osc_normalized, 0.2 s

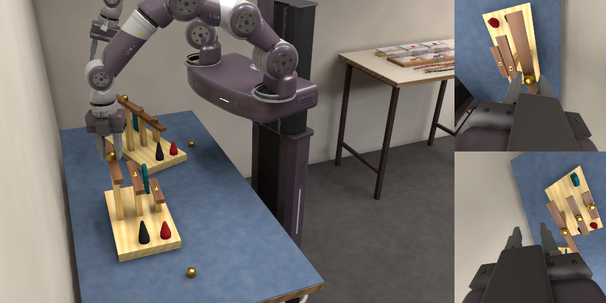R 353 -398 363, 28 -20 -94, -89 31 -33, 40. L 523 57 244, 0 -1 -100, 79 -61 1, 34. Base. Camera 901 1131 845, -51 -71 -48, -81 58 -1

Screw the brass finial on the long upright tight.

[0.000, 0.000, 0.000, 0.000, 0.000, 0.000, 0.15, 0.006, -0.002, 0.001, 0.005, 0.006, 0.702, 0.27, 0.000, 0.000, 0.000]
